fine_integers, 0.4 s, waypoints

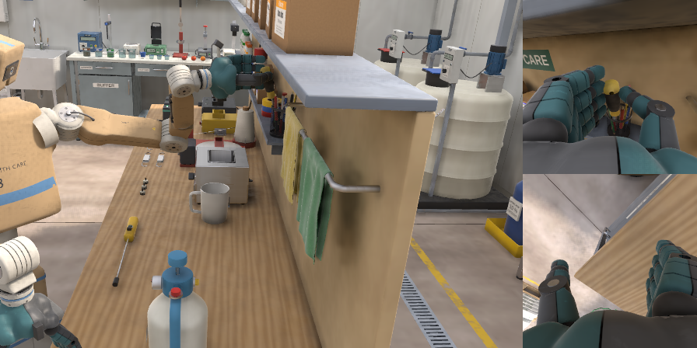R 663 -242 102, 0 0 -100, 0 100 0, 156, tips 0 -96 181, 43 93 184, 14 93 184, -14 93 184, -43 93 184. L 534 643 601, 40 91 5, 91 -40 -2, 24, tips 0 31 180, 43 -19 184, 14 -19 184, -14 -19 184, -43 -19 184. Camera 1513 -585 895, -57 73 -38, 77 63 6
66266,-24152,10210,11,-31392,50,15640,0,-9583,18063,4273,9286,18367,1424,9286,18367,-1424,9286,18367,-4273,9286,18367,53430,64281,60136,-14727,-9424,-15257,2395,0,3067,17953,4273,-1907,18355,1425,-1911,18356,-1424,-1913,18357,-4273,-1902,18353

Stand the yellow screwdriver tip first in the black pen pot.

66287,-24172,10190,11,-31403,29,15640,0,-9581,18064,4273,9284,18368,1425,9284,18368,-1424,9284,18368,-4273,9284,18368,53853,64869,59531,-15151,-9534,-14905,917,0,1045,17340,4273,-987,18057,1424,-831,17959,-1424,-833,17959,-4273,-985,18056
